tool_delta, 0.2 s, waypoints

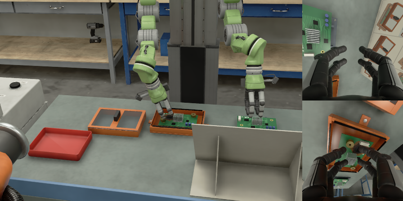R 22 849 1358, 31 94 13, -16 -8 98, 29, tips 18 -22 147, 18 23 147, -18 20 146, -18 -20 146. L 357 781 1218, 0 93 -36, -4 -36 -93, 28, tips 18 22 147, 18 -22 147, -18 -22 147, -18 22 147. Base. Camera 917, -3 50 86, 100 5 0

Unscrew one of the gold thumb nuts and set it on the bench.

R499501497498502547499t500500500i500500500m500502500r500498501 L500500500500500500499i500501500r500500500 B500500500
